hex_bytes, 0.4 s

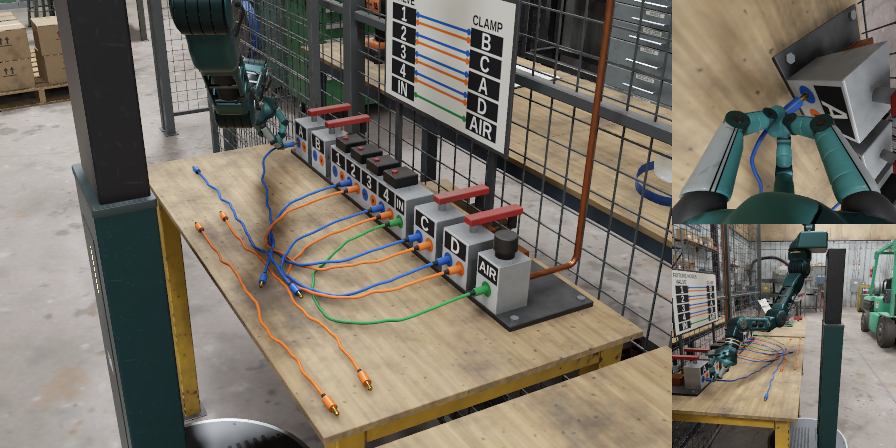R -156 726 1991, 47 85 24, 78 -27 -57, 4, tips 0 -8 151, -10 -6 133, -10 6 152. Base. Camera 1605, -1 44 90, 100 2 0

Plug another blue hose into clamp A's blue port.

8A8860855800800800FCF800800800800800800800800800800800800
